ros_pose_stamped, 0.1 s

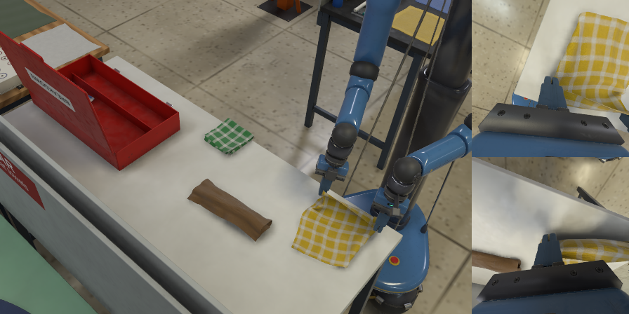R 469 -78 56, 25 0 -97, -49 86 -12, 2. L 468 133 58, 25 0 -97, 26 -96 7, 3. Base. Camera 1457 400 1305, -52 -46 -72, -68 74 3
right_pose: {position: {x: 0.4690, y: -0.0779, z: 0.0559}, orientation: {x: -0.258, y: 0.958, z: -0.032, w: 0.122}}
right_gripper: {position: 0.0020}
left_pose: {position: {x: 0.4679, y: 0.1327, z: 0.0583}, orientation: {x: 0.982, y: 0.137, z: 0.125, w: 0.019}}
left_gripper: {position: 0.0026}
base: {forward: 0.0000, left: 0.0000, turn_left: 0.000}

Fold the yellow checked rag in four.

right_pose: {position: {x: 0.4832, y: -0.0781, z: 0.0775}, orientation: {x: -0.255, y: 0.957, z: -0.033, w: 0.133}}
right_gripper: {position: 0.0025}
left_pose: {position: {x: 0.4821, y: 0.1324, z: 0.0801}, orientation: {x: 0.969, y: 0.207, z: 0.134, w: 0.028}}
left_gripper: {position: 0.0055}
base: {forward: -0.0002, left: 0.0000, turn_left: 0.000}
